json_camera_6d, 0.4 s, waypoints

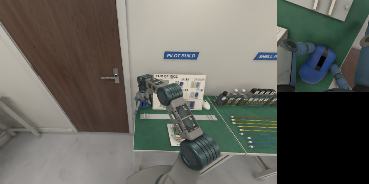R 35 112 934, 0 76 65, -88 -31 37, 56, tips 0 -38 157, 121 0 141, 0 38 157, -118 0 142. Base. Camera 707, 0 -76 -64
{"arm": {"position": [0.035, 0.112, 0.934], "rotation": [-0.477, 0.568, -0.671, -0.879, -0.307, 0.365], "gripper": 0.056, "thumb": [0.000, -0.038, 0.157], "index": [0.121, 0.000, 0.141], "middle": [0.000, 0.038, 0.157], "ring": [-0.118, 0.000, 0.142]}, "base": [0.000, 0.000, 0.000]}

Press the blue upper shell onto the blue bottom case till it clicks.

{"arm": {"position": [0.027, 0.133, 0.909], "rotation": [-0.477, 0.565, -0.673, -0.879, -0.306, 0.366], "gripper": 0.041, "thumb": [0.000, -0.036, 0.157], "index": [0.121, 0.000, 0.142], "middle": [0.000, 0.035, 0.157], "ring": [-0.119, 0.000, 0.142]}, "base": [0.000, 0.000, 0.000]}
